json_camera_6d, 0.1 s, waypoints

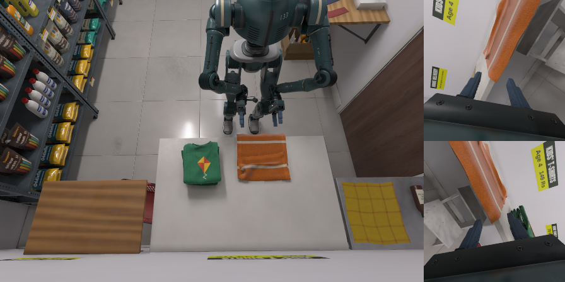R 175 -99 1310, 1 98 -20, -20 -19 -96, 56. L 382 -103 1306, 3 98 -19, -17 19 97, 56. Base. Camera 1182, -2 -40 -92
{"right": {"position": [0.175, -0.099, 1.310], "rotation": [0.980, -0.045, -0.193, -0.198, -0.191, -0.961], "gripper": 0.056}, "left": {"position": [0.382, -0.103, 1.306], "rotation": [-0.985, 0.002, -0.170, -0.166, 0.194, 0.967], "gripper": 0.056}, "base": [0.000, 0.000, 0.000]}

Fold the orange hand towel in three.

{"right": {"position": [0.174, -0.094, 1.316], "rotation": [0.991, -0.123, -0.046, -0.080, -0.289, -0.954], "gripper": 0.056}, "left": {"position": [0.383, -0.098, 1.313], "rotation": [-0.996, -0.090, -0.026, -0.052, 0.296, 0.954], "gripper": 0.056}, "base": [0.000, 0.000, 0.000]}
